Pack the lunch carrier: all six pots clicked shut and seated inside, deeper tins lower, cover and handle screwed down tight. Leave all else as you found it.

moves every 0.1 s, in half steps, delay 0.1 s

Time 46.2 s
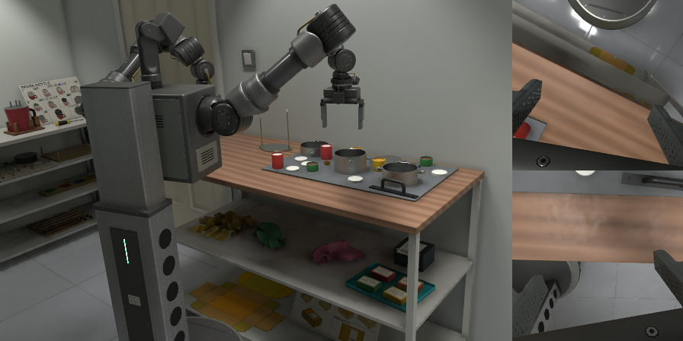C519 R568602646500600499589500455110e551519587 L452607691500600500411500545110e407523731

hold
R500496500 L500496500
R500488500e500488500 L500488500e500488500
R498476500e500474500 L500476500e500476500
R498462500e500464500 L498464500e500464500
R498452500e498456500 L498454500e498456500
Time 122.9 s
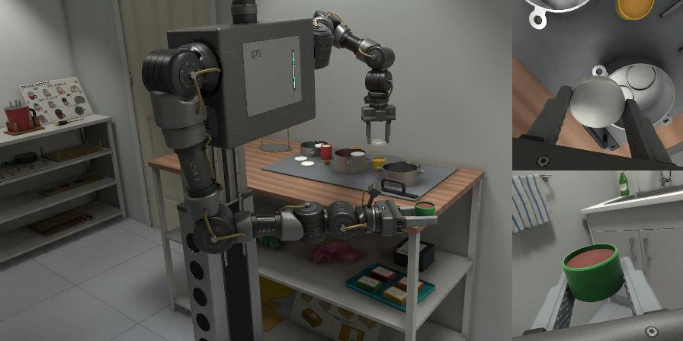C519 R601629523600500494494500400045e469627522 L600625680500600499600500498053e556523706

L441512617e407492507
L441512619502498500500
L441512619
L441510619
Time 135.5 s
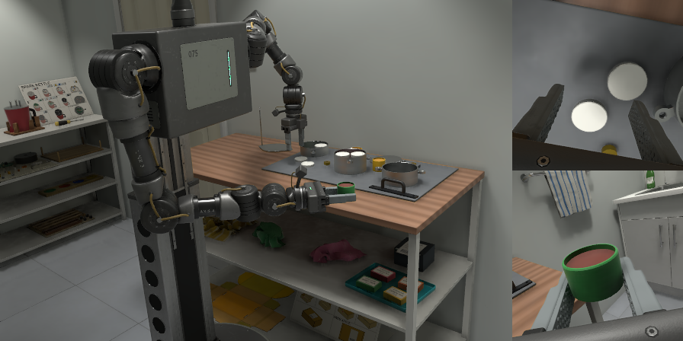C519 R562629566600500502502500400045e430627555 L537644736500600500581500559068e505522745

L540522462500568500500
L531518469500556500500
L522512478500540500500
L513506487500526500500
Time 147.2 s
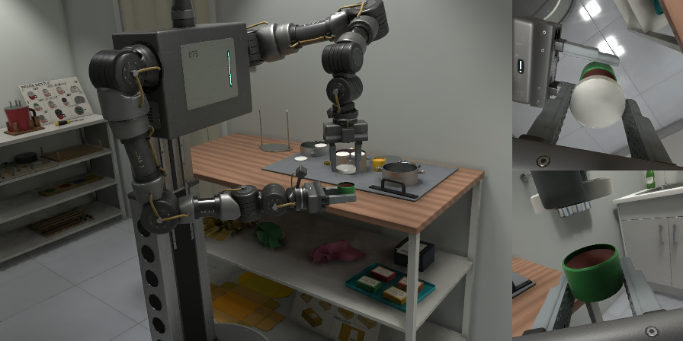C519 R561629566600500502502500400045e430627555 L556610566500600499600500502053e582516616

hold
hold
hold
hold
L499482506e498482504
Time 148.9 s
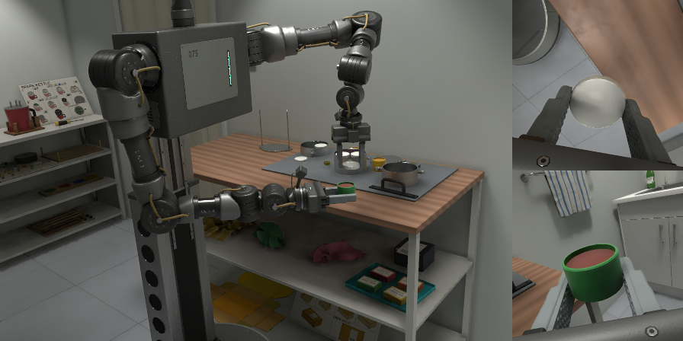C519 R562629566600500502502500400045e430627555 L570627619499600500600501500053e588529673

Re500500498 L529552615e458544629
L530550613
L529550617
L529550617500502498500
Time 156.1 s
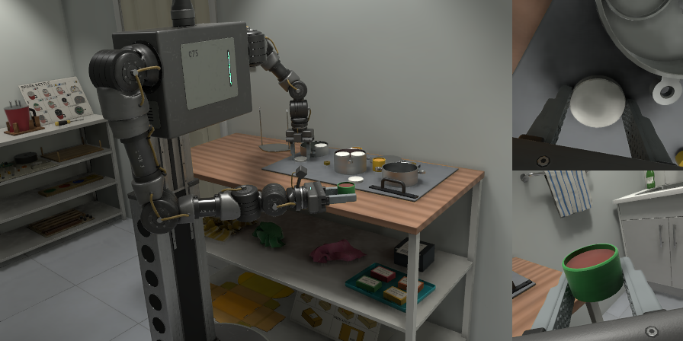C519 R562629566600500502502500400045e430627555 L541659747500600500595500468053e502540746

L500462496e486476503
L506450478
L516448457500498500500
L531452429500496502500
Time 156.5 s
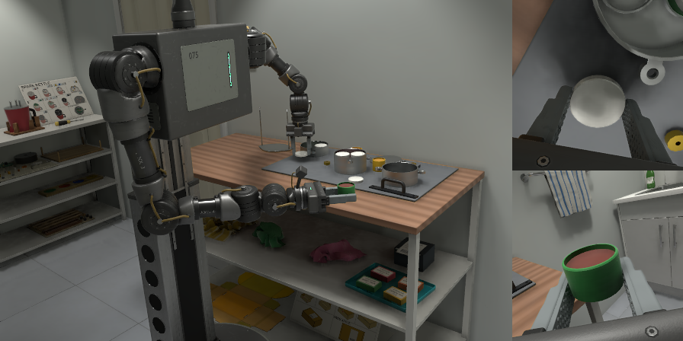C519 R561629566600500502502500400045e430628555 L542650743501600500595499469053e500534746

L545458404500494502500
L553462386500494500500e555498495
L553462382500494500500e565506492
L553462382500494500500e582508486
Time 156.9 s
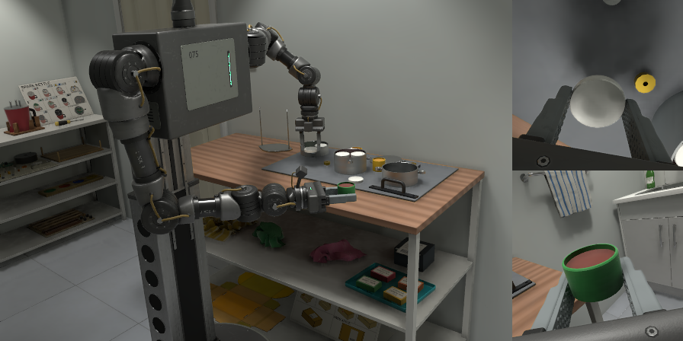C519 R562629566600500502502500400045e430627555 L552641721500600500596500473053e511533745

L553466382500494500500e596508479
L553472382500492500500e605510472
L555474379498492500500e614510458
L555474381498494502500e617510451
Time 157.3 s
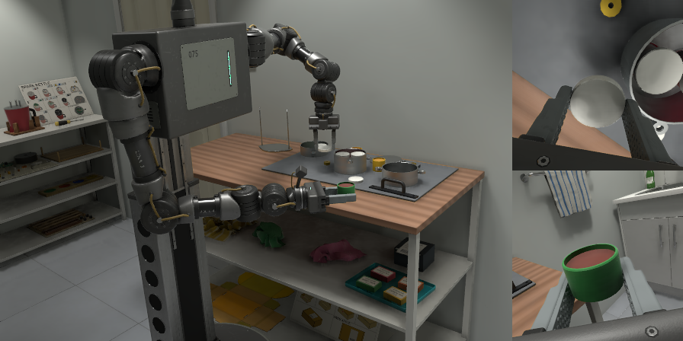C519 R562629566600500502502500400045e430627555 L563635697501600500597499477053e532534739

L554474378500494502500e622510439
L554474378500492500500
L550474376500492500500
L538474375500492500500
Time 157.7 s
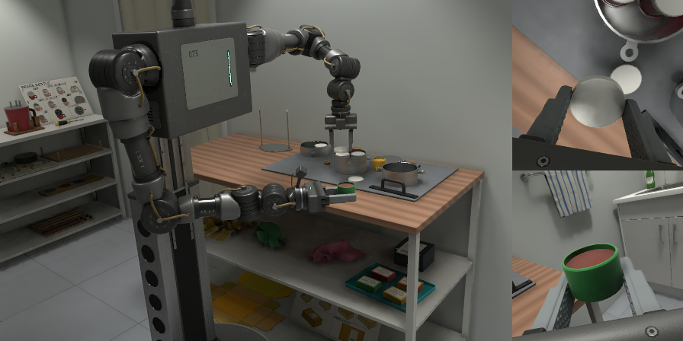C519 R562629566600500502502500400045e430627555 L574629672500600500598500482053e556536724

L524472370500492500500
L506472370500494500500
L490474369500494500500e587484382
Re500500500 L476476371500494500500e579462367
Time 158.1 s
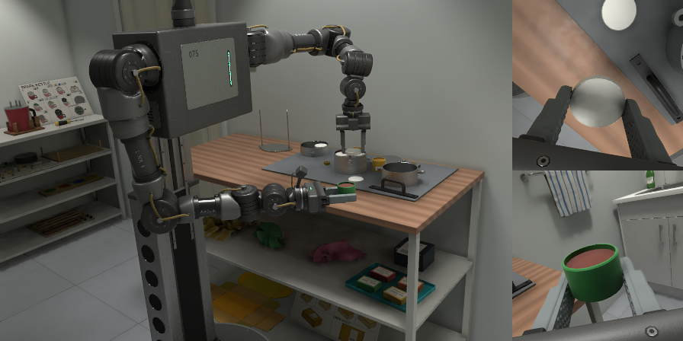C519 R562629566600500502502500400045e430627555 L577625648500600500599500486053e572536708

L470474373500492500500e568456356
L466472372500492500500e556450353
L466474374500492502500e540454353
L466474372498494502500e524464352
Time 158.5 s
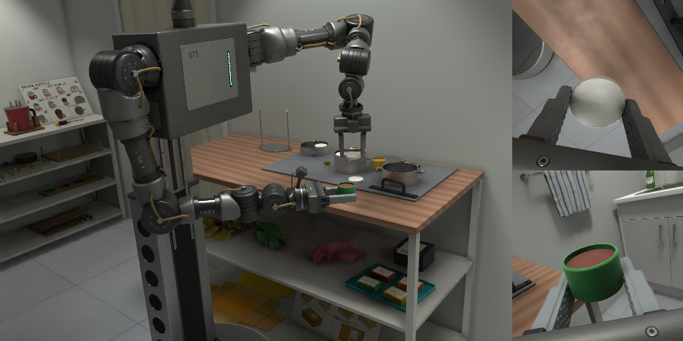C519 R562629566600500502502500400045e430627555 L570618619500600501600500492053e588525670

L466476372498494500500e512474354
L466472370498494500500e499476357
L466474372500492500500e492478367
L466476374500494500500e480464370
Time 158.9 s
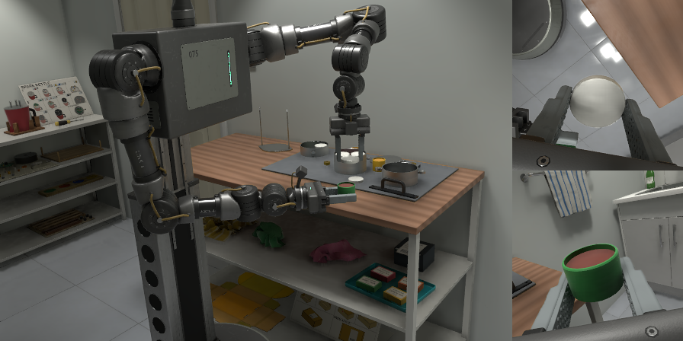C519 R562629566600500502502500400045e430627555 L563613592500600500600500497053e589520641

L469478385500494500500e469462379
L475480401e469470403
L479484422498496500500
L485488444498496500500
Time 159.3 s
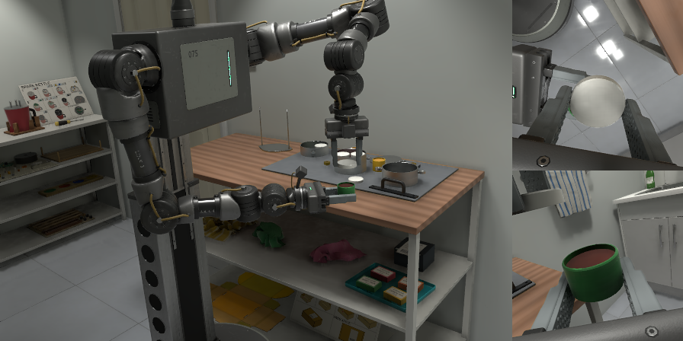C519 R561629566600500502502500400045e430627555 L558609571500600501600500500053e583514619

L491492463
L496496482
L499498494
hold
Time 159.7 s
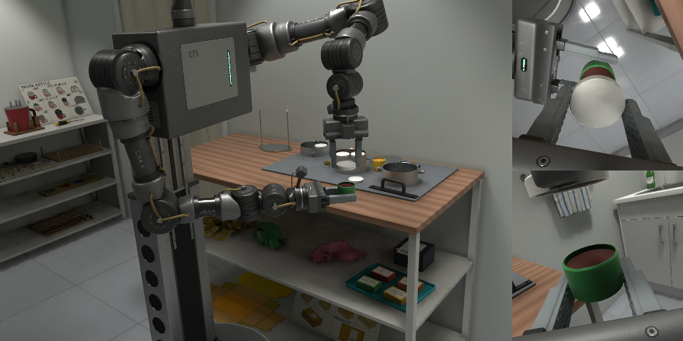C519 R562629566600500502502500400045e430627555 L556608566500600500600500502053e581514615

hold
hold
L500518500
L500536500
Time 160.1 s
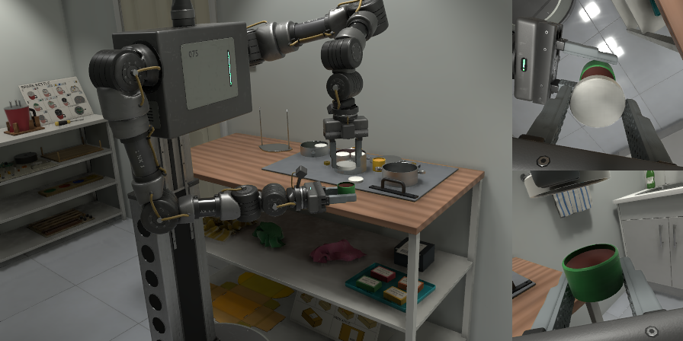C519 R562629566600500502502500400045e430627555 L557609566500600500600500502053e582515615

L500544500
L500542500
L500534500
L500526500
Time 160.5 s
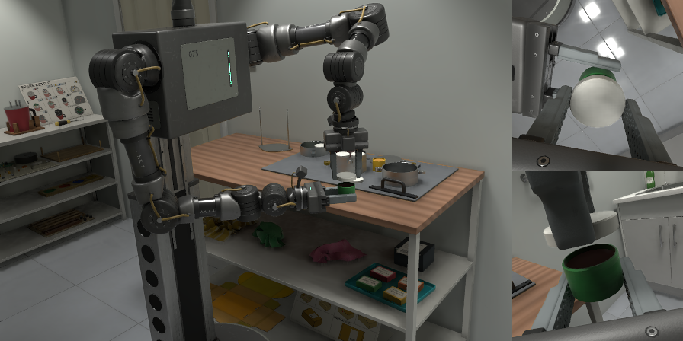C519 R562629566600500502502500400045e430627555 L557618566500600500600500501053e582521614

L500522500
L500520500
L500518500
L500518500
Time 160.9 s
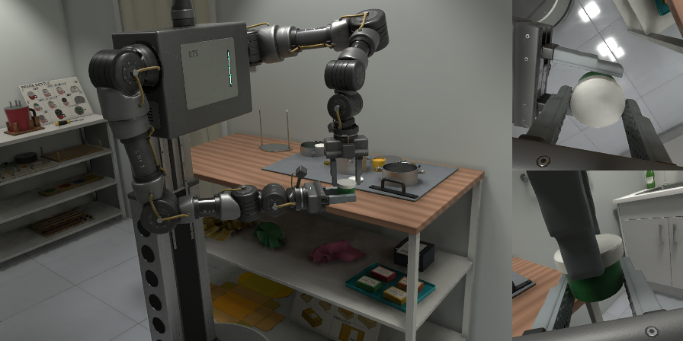C519 R562629566600500502502500400045e430627555 L557622566500600500600500501053e582525613

L500518500e500508498
L500520502e500508498
L500522502
L500526502
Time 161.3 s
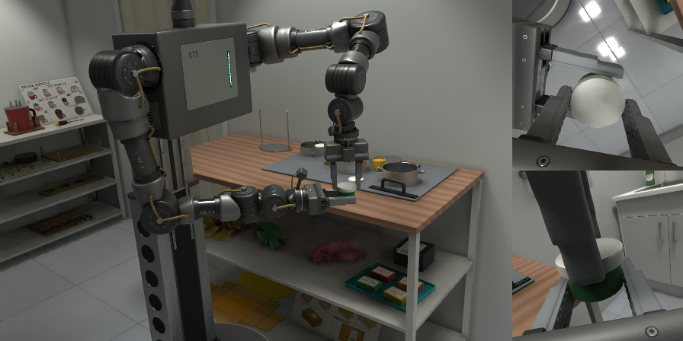C519 R561631566600502502502500400045e430627555 L557624566500600500600500501053e582525613

L500524502
hold
hold
L500508502
L500498502
